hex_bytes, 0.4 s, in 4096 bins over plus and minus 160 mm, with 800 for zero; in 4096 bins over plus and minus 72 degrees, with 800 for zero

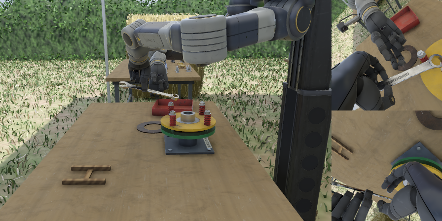R -43 211 1028, 4 0 -100, 0 100 0, 24, tips 15 27 124, 21 66 125, 4 66 126, -9 38 59, -21 38 55. L -73 216 984, 0 100 7, 4 7 -100, 5, tips 17 -32 107, 18 -59 108, 6 -45 62, -10 -43 56, -22 -42 51. Base. Camera 424, 0 28 96, 100 1 0

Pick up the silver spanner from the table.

7E97F483070A81073AC18800800800800800800800800800800800800800800800800800800800800800FFF800800800800800800800800800800800800800800800800800800
